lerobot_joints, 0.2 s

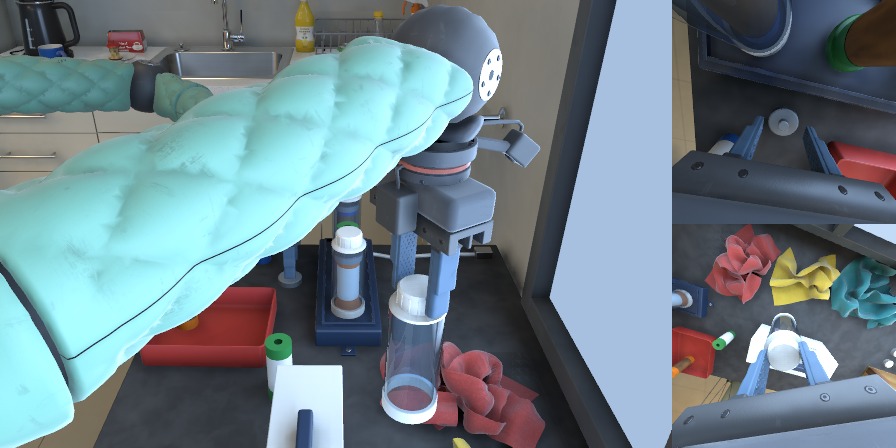R joints 101 43 -92 89 -82 95 -159, 863 -249 1104, -1 0 -100, 44 -90 0, 41. L joints 71 51 -82 107 77 -87 50, 745 246 823, -1 0 -100, -9 -100 0, 56. Torso joints 634. Camera 743 -679 1416, 8 87 -48, 100 -9 0
{"right_j1.pos": 101.4, "right_j2.pos": 43.0, "right_j3.pos": -92.1, "right_j4.pos": 89.3, "right_j5.pos": -81.8, "right_j6.pos": 95.5, "right_j7.pos": -159.3, "right_grip.pos": 37, "left_j1.pos": 71.5, "left_j2.pos": 50.6, "left_j3.pos": -81.9, "left_j4.pos": 106.8, "left_j5.pos": 76.8, "left_j6.pos": -87.2, "left_j7.pos": 50.4, "left_grip.pos": 50, "t1.pos": 634.1}

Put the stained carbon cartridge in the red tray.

{"right_j1.pos": 101.5, "right_j2.pos": 43.0, "right_j3.pos": -92.1, "right_j4.pos": 89.2, "right_j5.pos": -81.8, "right_j6.pos": 95.6, "right_j7.pos": -159.3, "right_grip.pos": 28, "left_j1.pos": 74.8, "left_j2.pos": 50.0, "left_j3.pos": -81.0, "left_j4.pos": 106.7, "left_j5.pos": 79.7, "left_j6.pos": -90.0, "left_j7.pos": 50.5, "left_grip.pos": 50, "t1.pos": 633.1}
